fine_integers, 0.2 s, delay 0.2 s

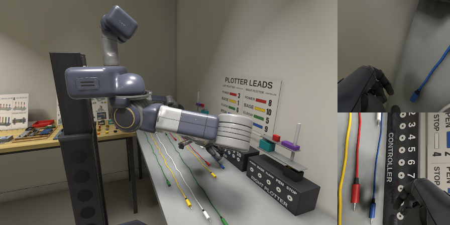R 501 -114 51, 48 -49 -73, 74 67 4, 2, tips 17 34 106, 18 60 108, 6 43 74, -10 40 67, -21 39 60. L 554 634 54, 4 66 -75, -100 2 -3, 10, tips 17 -29 106, 18 -65 107, 6 -43 75, -10 -40 66, -21 -39 60. Base. Camera 39 -736 486, 29 92 -27, 95 -30 -1
50068,-11401,5133,10000,22015,-3480,205,1749,3446,10650,1807,5987,10803,628,4314,7434,-991,3996,6663,-2126,3937,6001,55374,63390,5360,-17848,18028,6349,980,1722,-2919,10642,1782,-6472,10741,626,-4326,7451,-973,-3993,6619,-2136,-3911,5971,0,0,0

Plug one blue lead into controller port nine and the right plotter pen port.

50070,-11506,4966,13282,20655,-4686,231,1744,3420,10601,1770,6001,10765,592,4367,7407,-1007,3950,6590,-2148,3886,6010,55385,63383,5331,-17845,18030,6350,1009,1713,-2840,10596,1779,-6478,10736,621,-4378,7444,-976,-3996,6579,-2114,-3910,5999,20,-1,1
